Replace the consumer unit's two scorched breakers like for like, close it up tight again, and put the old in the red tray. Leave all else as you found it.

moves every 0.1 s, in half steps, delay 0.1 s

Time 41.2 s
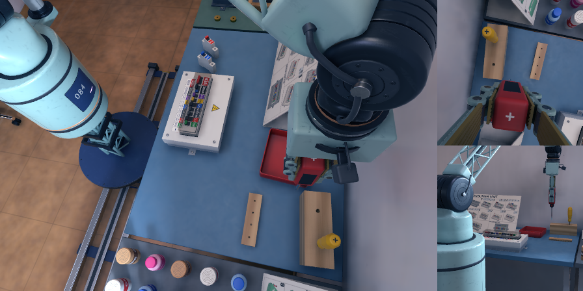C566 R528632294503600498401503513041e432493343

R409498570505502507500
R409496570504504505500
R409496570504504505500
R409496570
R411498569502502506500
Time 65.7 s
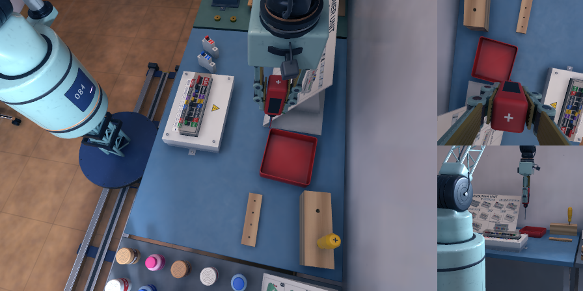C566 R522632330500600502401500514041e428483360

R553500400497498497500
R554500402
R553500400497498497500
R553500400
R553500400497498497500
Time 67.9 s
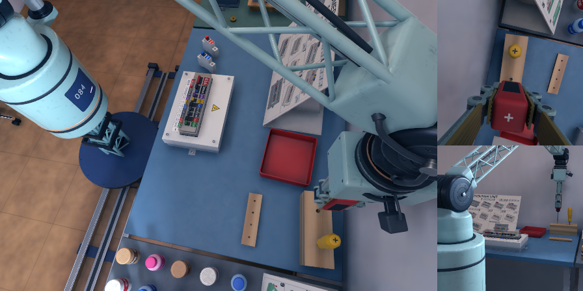C566 R548645279501600501401501511041e449522331

R500566500
R500558500
R500542500500500500500
R498518501
hold
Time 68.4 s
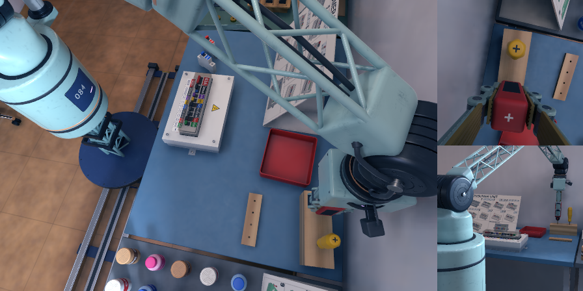C566 R548660279501600501401501511041e452528329

hold
hold
R502500499500500500535
hold
R500500500
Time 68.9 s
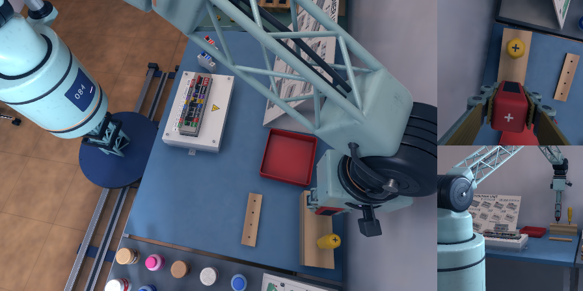C566 R548661279502600500401502511044e452528329

hold
hold
hold
R500496500
R500470500
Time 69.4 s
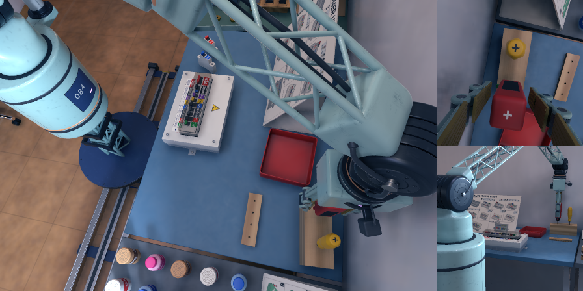C566 R548660279502600500401502511077e452528329

R500440500
R498410501
R495400504
R478406521
R458424542501502502500
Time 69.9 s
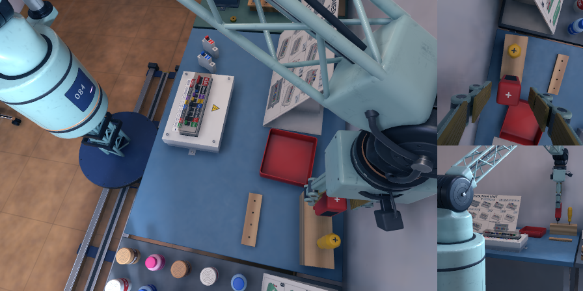C566 R547639280502600500401502511077e446516333

R439456563
R430480573
R424498579501502504500
R422504582
R422510580
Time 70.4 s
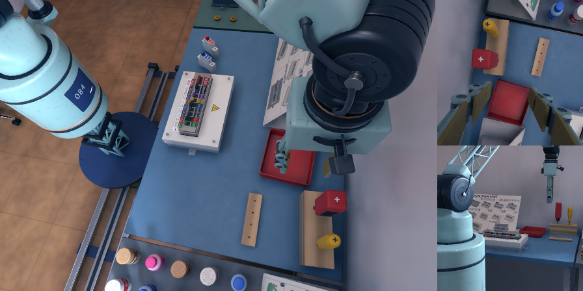C566 R531634297503600499401503513077e435497342

R422516580501502504500
R424522579
R424528579504502505500
R427532576504502505500
R427532576504502505500
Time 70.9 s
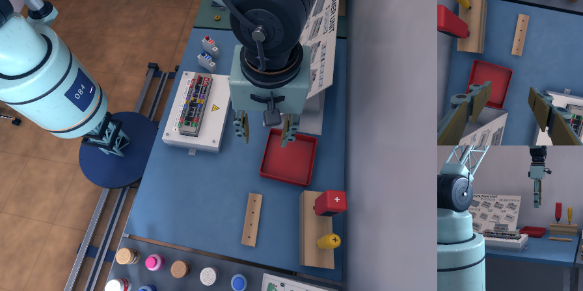C566 R509640319503600499401503514077e423480355

R425532577
R425532577502502506500
R427532576
R427532576501502504500
R425532577503502503500
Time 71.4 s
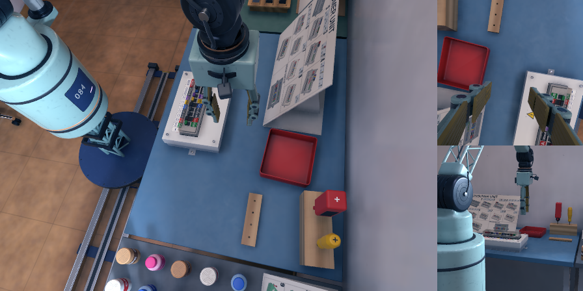C566 R492648337502600499401502516077e419474363

R425532577503502503500
R426532574503502503500
R427532576
R427532576501502504500
R430538573
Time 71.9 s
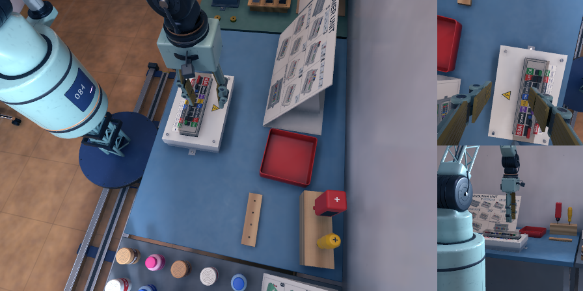C566 R472656357502600499402502518077e415469372

R445556556503502503500
R464572535
R484576515
R495562504
R499540498
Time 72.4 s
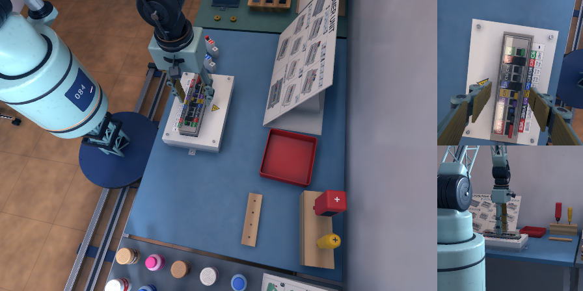C566 R462673367500600500402500519077e425477375

R502522499
hold
R500502500500500500500
hold
hold
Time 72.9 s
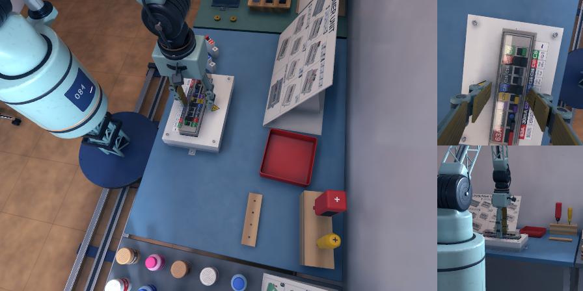C566 R462676367500600500402500519077e428479374

R500498500500500500472
hold
R500500500
hold
hold
hold
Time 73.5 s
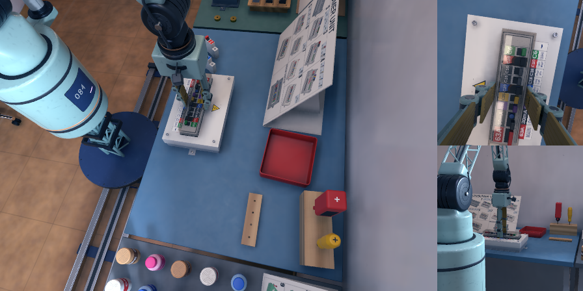C566 R462676367500600500402500519057e428479374

R500500500
R500492500
R500484500
R500476500
R500470500
R500448500
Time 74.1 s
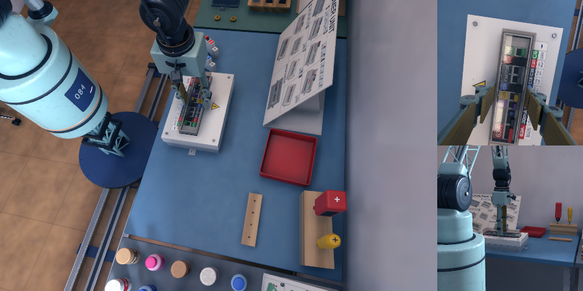C566 R462673367500600500402500519057e426477375

R500428500
R500430500
R500448500
R500468500
R500480500
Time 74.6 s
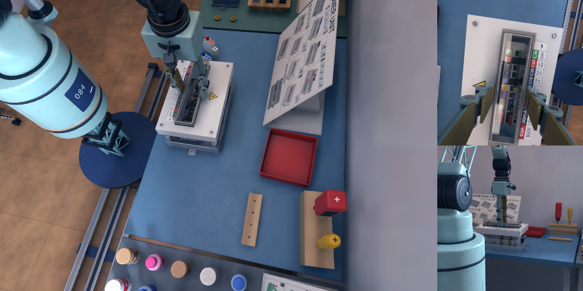C566 R462658367500600500402500519057e412467378

hold
hold
hold
hold
R495498472
R489498440
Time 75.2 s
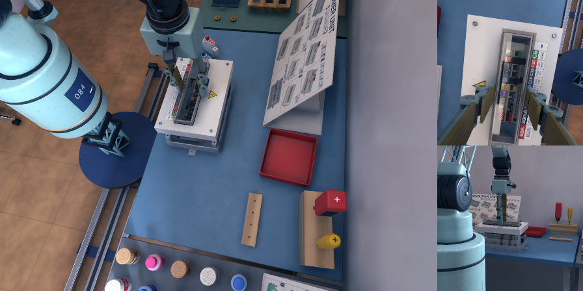C566 R462657367500600500402500519057e412466377

R482498410
R480498398
R479498392
R479498390
R479498390
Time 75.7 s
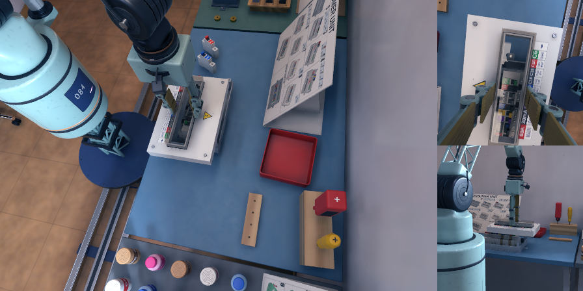C566 R457657343500600502402500519057e407467360

R479498392
R479498392
R479498392
R479498390
R479498392
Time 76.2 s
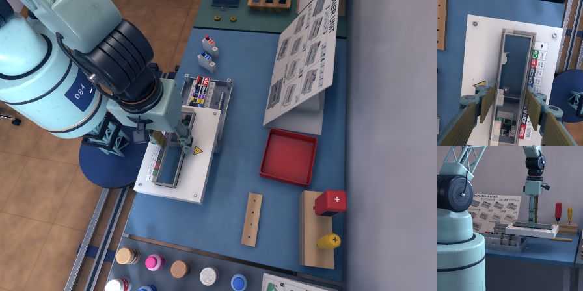C566 R452657317500600502402500519057e403469347

R479502397
R481512408
R489542438
R496574467
R500596489
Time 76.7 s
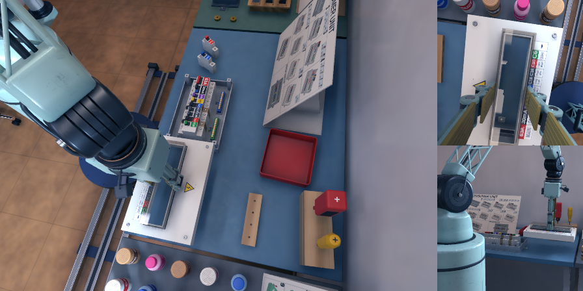C566 R447663293500600502402500519057e404478328

R500596500
R501578502
R501556502
R501528502
hold
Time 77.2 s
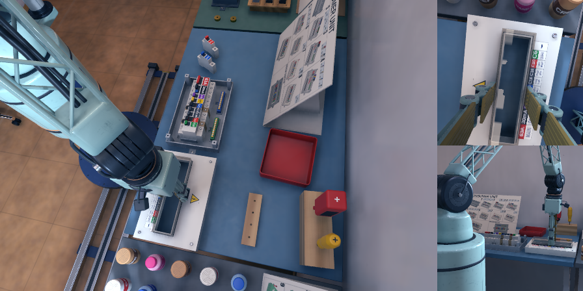C566 R447683292500600500402500519058e413489321

hold
hold
hold
R501502502500500500511
hold
R500502500
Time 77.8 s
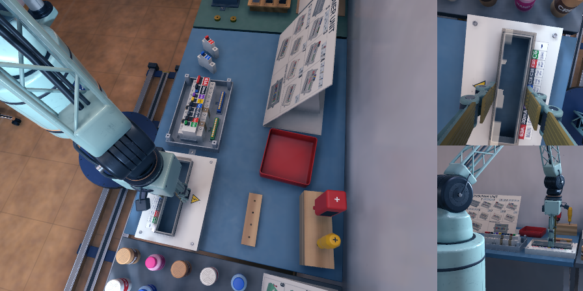C566 R447683292500600500402500519060e413490321

hold
R500496500
R501470502
R500442506498500501500
R505434530494500500500
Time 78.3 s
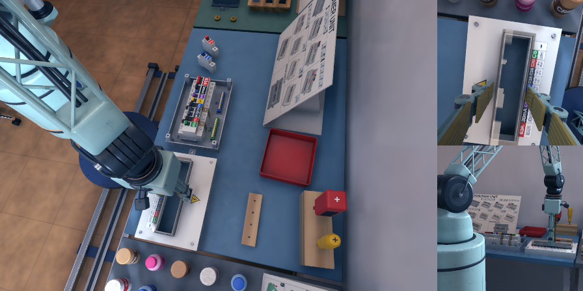C566 R448680292500600500402500519069e412488322

R511446556488500503500
R515464576484500504500
R515474582484500504500
R518480583485500506500
R517482581485500506500
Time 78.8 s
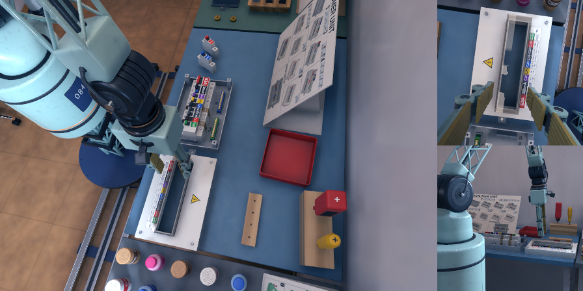C566 R451668311498599487402501519069e412476345

R515482582484500504500
R516482584484500504500
R517480592483500505500
R518482596483500505500
R518490596483500505500
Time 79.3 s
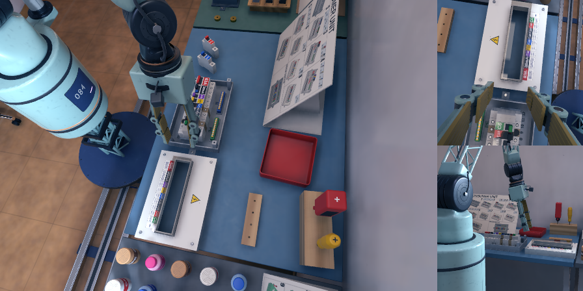C566 R456663334495596471402500519069e418472370

R519496593483502505500
R517510594483502505500
R517520594483500505500
R516524586484500504500
R514524574487500505500
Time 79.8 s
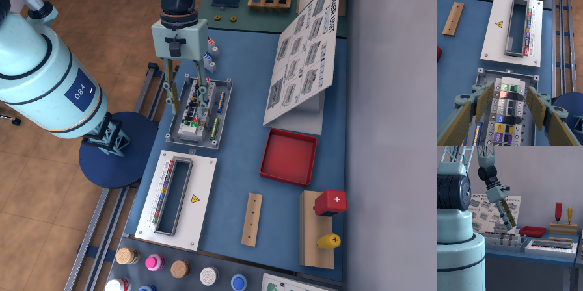C566 R460665358492589455402500519069e429478396

R510518552491500504500
R505512530
R503504512500500500500
hold
hold
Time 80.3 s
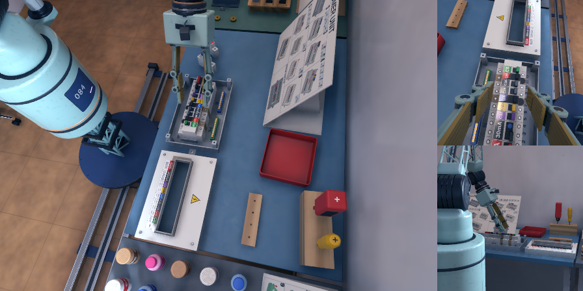C566 R462668365490586450402500519069e434482405

hold
R500502500502500499492
R500516500
R498528501
R498532501
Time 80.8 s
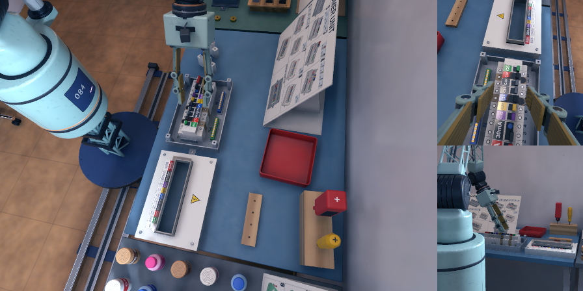C566 R462671365490587451402500519061e436484404

R500524500
R500514500
hold
hold
hold
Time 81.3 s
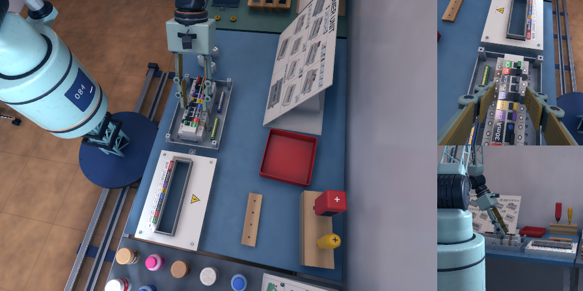C566 R462674365490587451402500519061e439487405

R500500500500500500474
hold
hold
hold
hold
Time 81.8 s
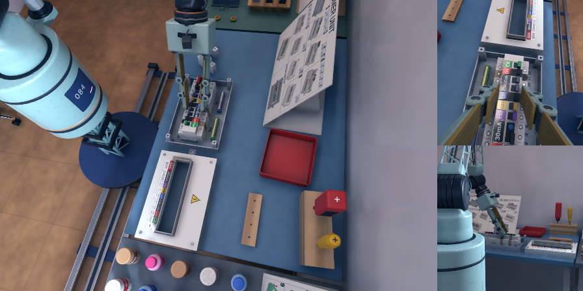C566 R462674365490587451402500519044e439487405

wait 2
R500494500
R500484500
R500464500
R500448500
R500430500
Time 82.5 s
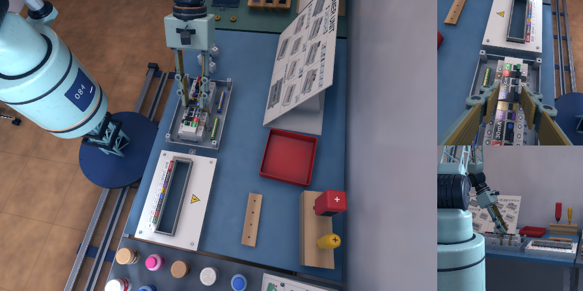C566 R462668365491587451402500519044e433482404

R502416499
R513418490501496502500
R531436479501492502500
R558464462501484502500
R582488446500476500500
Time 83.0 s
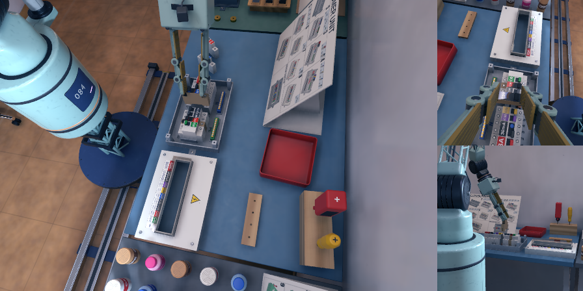C566 R466651363492587452401499515044e421471402

R596500439502472499500
R598502438501472497500
R596500439500470494500
R597500441498468494500
R597498441498468494500
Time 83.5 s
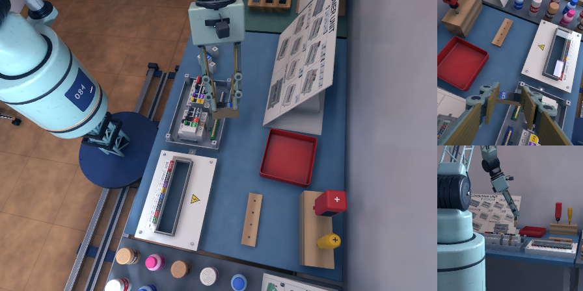C566 R490650347502589454400498491044e425475391

R602500441498470494500
R599500440496470495500
R599498440495468493500
R600500442495468493500
R594502444495470493500
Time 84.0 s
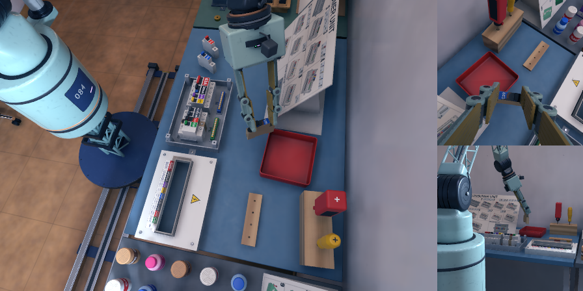C566 R515650332515588455406498465044e432481382

R575516456495478493500
R552526469495484493500
R526526485
R509520496
hold
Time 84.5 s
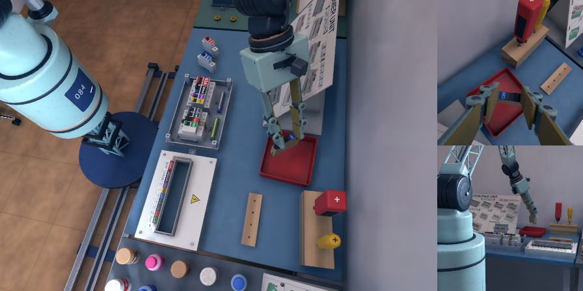C566 R529655323523587456412499452044e439489375

R501504502
hold
hold
R500532500
R498564501500498500500
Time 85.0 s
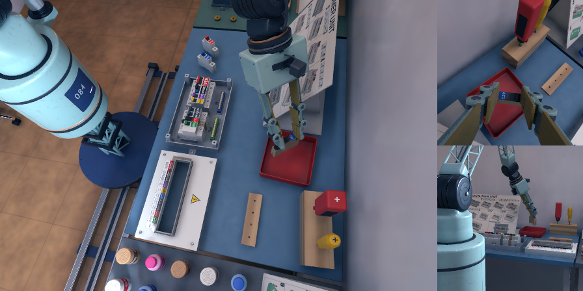C566 R529656323523587456412499452044e439489375

R500586500
R498580501
R501562502
R501544502
R498518501
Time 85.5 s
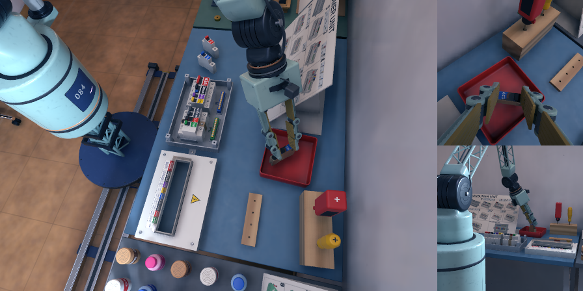C566 R530675323524587456413499452044e448500373

R498506501
hold
hold
R500502500500500500520
hold
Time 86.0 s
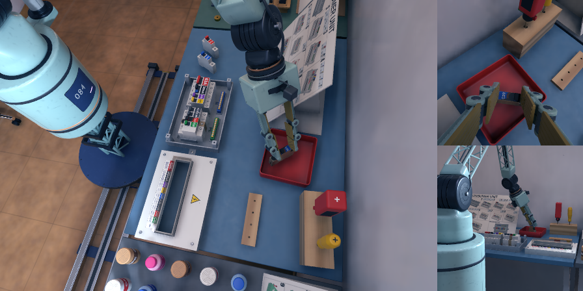C566 R529676324524586456413500451044e449501373

hold
hold
hold
hold
R500496500
R500470500
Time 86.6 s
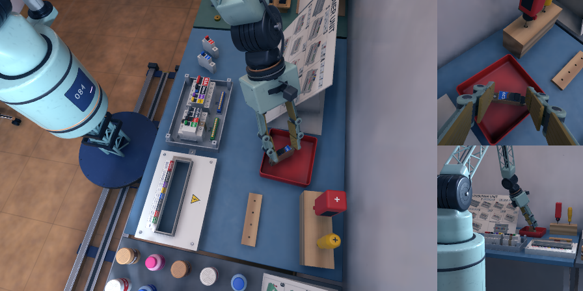C566 R529676324524587456413500451064e450502372

R495444504500502500500
R477436518503510501500
R458452536505516502500
R438474556507524502500
R424490570508532503500
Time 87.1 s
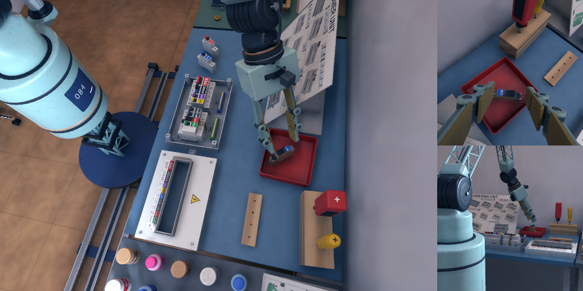C566 R525665327522587456410501456064e443493376

R422502580508536503500
R424504586507536506500
R427502589507536506500
R432502591507536506500
R433504593505538507500
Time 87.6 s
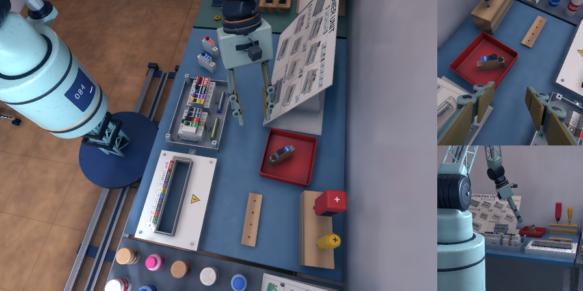C566 R505664350508590457401503487064e437485392

R436504596505538507500
R442504598505536507500
R444502599503536507500
R447502600500536506500
R448502602500538506500
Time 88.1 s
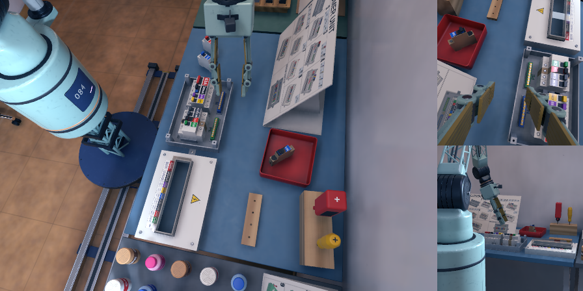C566 R489664375493591458402501518064e436485408

R448502602500536506500
R452504602500536506500
R452504602498536507500
R452502602498536507500
R454502602496536506500
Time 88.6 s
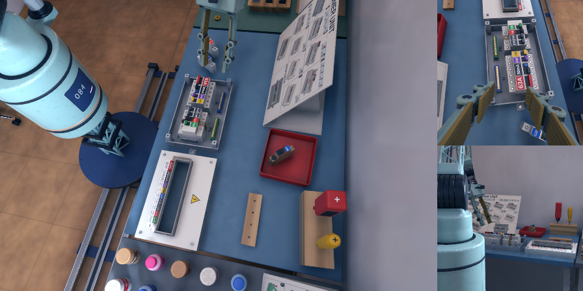C566 R478664398480589459411501545064e436486421

R456504597496534506500
R465516576498526505500
R477526550500518504500
R488526524
R497518510
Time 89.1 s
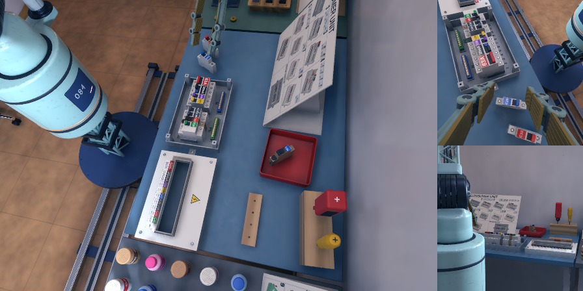C566 R468667420468586461424502565064e438492435

R499510503
R500506500503502501500
hold
hold
R500518500500500500496
